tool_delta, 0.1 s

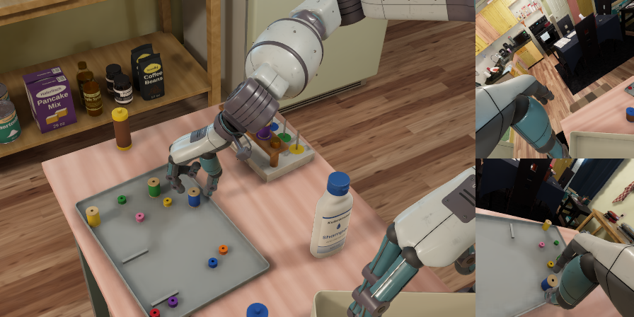R -80 952 931, 0 100 0, -99 0 13, 22, tips 22 28 154, 23 87 155, 9 54 92. L 204 555 396, 0 100 0, 88 0 47, 119, tips 22 14 152, 30 -130 154, 6 -130 154. Base. Camera 1886, 1 68 73, 100 -2 0

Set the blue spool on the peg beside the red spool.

R500500509501500500499t500500500i500500500m500500500 L500500500 B500500500
